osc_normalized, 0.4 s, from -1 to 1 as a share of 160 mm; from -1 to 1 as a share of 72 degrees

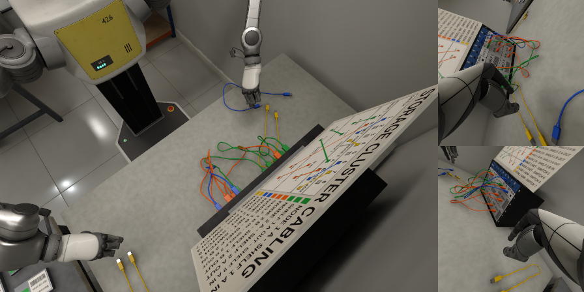R 621 -347 193, 13 21 -97, 66 71 25, 8, tips 16 34 134, 17 68 135, 7 47 80, -11 43 71. L 517 345 143, 39 12 -91, -54 83 -12, 14, tips 15 -29 134, 17 -72 135, 7 -47 80, -11 -43 71. Base. Camera 829 -98 941, -29 24 -93, 65 76 -1

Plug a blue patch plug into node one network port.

[0.001, 0.003, 0.000, 0.000, 0.000, 0.000, 0.84, 0.000, 0.000, 0.000, 0.000, 0.000, 0.000, 0.000, 0.000, 0.000, 0.000, 0.000, 0.000, 0.011, 0.676, -0.236, 0.139, -0.095, 0.130, 0.72, 0.000, 0.000, 0.000, 0.000, 0.000, 0.000, 0.000, 0.000, 0.000, 0.000, 0.000, 0.000, 0.000, 0.000, 0.000]
